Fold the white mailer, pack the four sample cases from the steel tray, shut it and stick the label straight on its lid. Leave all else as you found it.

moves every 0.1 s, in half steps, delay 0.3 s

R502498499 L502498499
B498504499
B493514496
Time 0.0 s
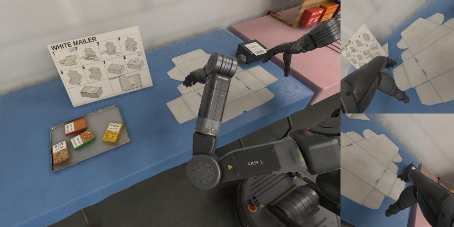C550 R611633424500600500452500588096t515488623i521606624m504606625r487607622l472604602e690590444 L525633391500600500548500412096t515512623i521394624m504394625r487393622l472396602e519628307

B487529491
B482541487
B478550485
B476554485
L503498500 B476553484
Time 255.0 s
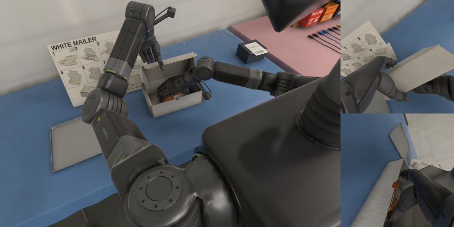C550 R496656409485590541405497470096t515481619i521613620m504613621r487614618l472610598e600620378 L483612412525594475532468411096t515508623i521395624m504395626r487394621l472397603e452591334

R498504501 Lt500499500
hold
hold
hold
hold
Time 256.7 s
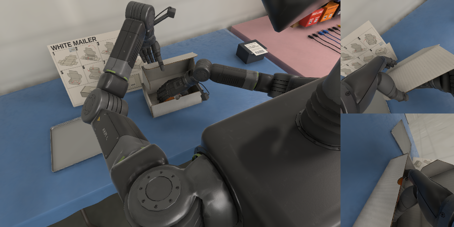C550 R496661411485591539405497470096t515481619i521612620m504613621r487614618l472610598e598620378 L483612412525594475532468411096t515508623i521395624m504395626r487394621l472397603e452591334

Rt500512504
Rt499512503i502496501
Rt499513503i503494502
Rt499513502
Rt499513502
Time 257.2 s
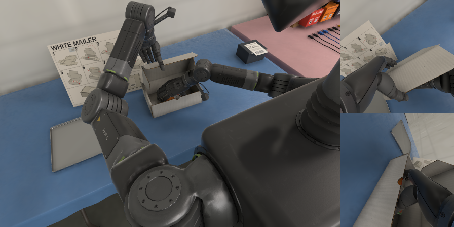C550 R496661411485591539405497470096t516494625i525605623m504613621r487614618l472610598e598620378 L483612412525594475532468411096t515508623i521395624m504395626r487394621l472397603e452591334

R500500497
Rt500512502
Rt501512502
Rt502512502
hold
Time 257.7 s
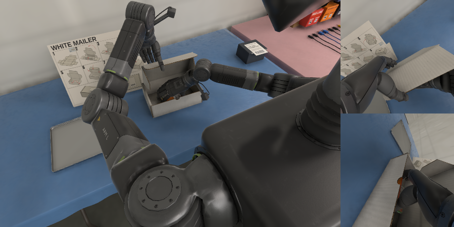C550 R496661411485591539404497471096t512499626i527606623m504613621r487614618l472610598e599620378 L483612412525594475532468411096t515508623i521395624m504395626r487394621l472397603e452591334

hold
hold
hold
Lt501499500
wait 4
Lt500499501
hold
hold
R500494497504500502500 Lt500499500
R499486498510500503500
R499482498512500503500
R498478501512500503500
R500480503514500505500
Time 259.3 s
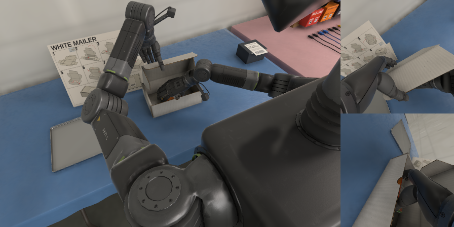C550 R496660411485590540404497471096t512499626i528607623m504613621r487614618l472610598e599620378 L483612412525594475532468411096t516508624i521395624m504395626r487394621l472397603e452591334

R498476504516500505500
R499478506516500505500
R496478508515498507500
R496482511514498505500
R495484514510500503500
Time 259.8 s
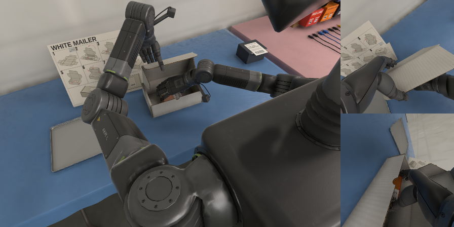C550 R495655413481584551405497470096t513499626i529607623m504613621r487614618l472610598e601621377 L483612412525594475532468411096t516508624i521395624m504395626r487394621l472397603e452591334

R495488516507500502500
R495492516507500502500
R495496514 Lt499499500
R497498512503500500500
R498498507
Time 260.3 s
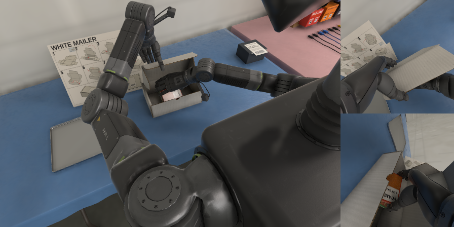C550 R494652417478578559405496469096t513499626i529607623m504613621r487614618l472610598e601621378 L483612412525594475532468411096t516508624i521395624m504395626r487394621l472397603e452591334

R498498501
hold
hold
hold
hold
Lt501500500
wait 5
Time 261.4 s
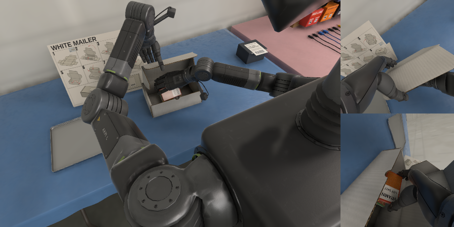C550 R493652419478577560405496469096t513499626i529607623m504613621r487614618l472610598e600620378 L483612412525594475532468411096t516507623i521395624m504395626r487394621l472397603e452591334

hold
hold
hold
hold
hold
hold
hold
hold
hold
hold
hold
hold
Lt499500500
hold
hold
hold
hold
hold
Lt501499500
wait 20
Lt500499500
hold
hold
hold
hold
hold
hold
hold
hold
hold
R498490504504502502500
R497484510510502503500
R497484512511500504500
R495488514511500504500
R495492516511500504500
R495496516511500502500 Lt499499500
